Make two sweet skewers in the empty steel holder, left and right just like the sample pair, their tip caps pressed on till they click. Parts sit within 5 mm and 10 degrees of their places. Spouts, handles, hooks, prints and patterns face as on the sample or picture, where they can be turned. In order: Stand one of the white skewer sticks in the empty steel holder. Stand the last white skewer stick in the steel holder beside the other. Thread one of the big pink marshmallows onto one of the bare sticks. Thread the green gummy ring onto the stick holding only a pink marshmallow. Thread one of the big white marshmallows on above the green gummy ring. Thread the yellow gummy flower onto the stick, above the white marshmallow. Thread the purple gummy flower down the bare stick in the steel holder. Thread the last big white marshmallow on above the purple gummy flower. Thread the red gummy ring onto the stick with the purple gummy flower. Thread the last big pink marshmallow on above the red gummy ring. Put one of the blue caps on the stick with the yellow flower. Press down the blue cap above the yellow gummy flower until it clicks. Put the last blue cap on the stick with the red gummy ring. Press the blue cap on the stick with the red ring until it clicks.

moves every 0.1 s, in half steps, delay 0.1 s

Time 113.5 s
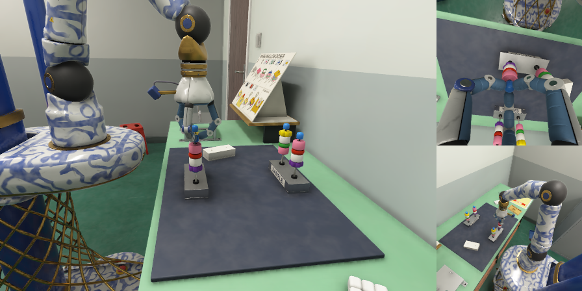C520 R487547390501600500521500598014t500485633i514508633m487507633e423436405

R500472500t500497500i502501500m498501500
R500480500t500495500i504502500m496503500
hold
Rt500497500m497502500
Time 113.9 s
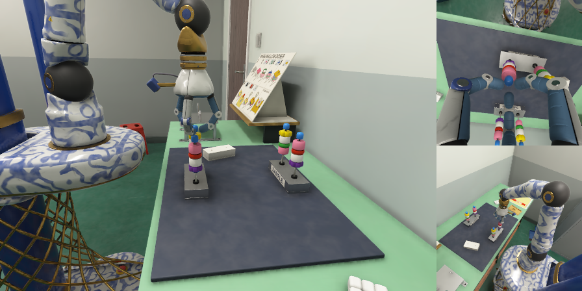C520 R487543390501600500521500598022t500481633i517509633m484509633e421435406

Ri501501500
Rt500504500i497499500m503498500
R499500498t500506500i496498500m505498500
R499502498i496498500m505498500
R499504496t500504500i496497500m505497500
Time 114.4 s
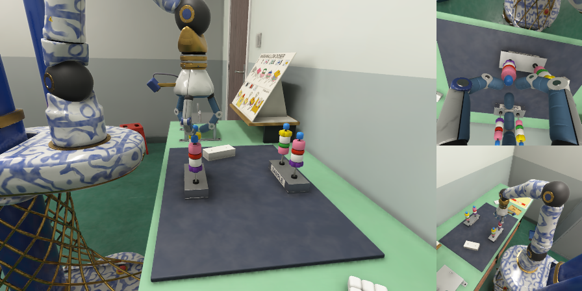C520 R487543390501600500521500598020t500483633i516509633m484509633e421435406

Rt500504500i496497500m505497500
R499502498t500504500i496497500m505497500
R500504500t500504500i495498500m505497500
R500504500t500504500i495498500m505497500
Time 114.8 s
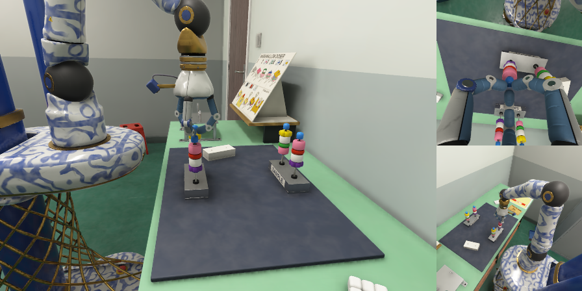C520 R487543390501600500521500598008t500488633i511506633m490506633e421435406

R500504500t500505500i495498500m505497500
R501508502t500505500i495497500m504498499
R501514502t500502499i497498498m504498497
R501518504t500502498i496498497m505497497
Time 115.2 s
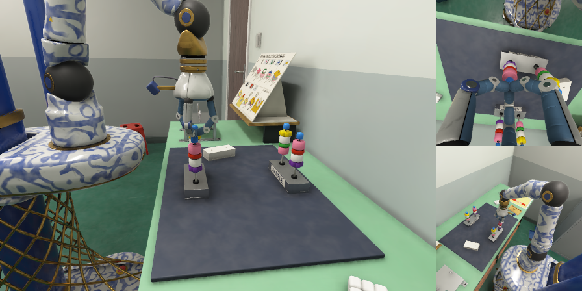C520 R487544390501600500521500598000t500492633i507504633m494504634e422435405

R502522506t500505496i492495494m509495494
R501524504t500513491i483490486m518490485
R499526503t500519486i475487477m525486476
R498526501i476487477m524486476
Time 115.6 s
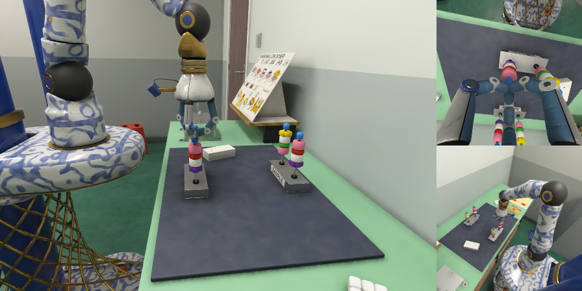C520 R488546390501600500521500598000t500493630i506503630m495503630e423436405

hold
hold
R500508500t500515489i479488481m522487480
R500494500t500503496i491495492m509495492
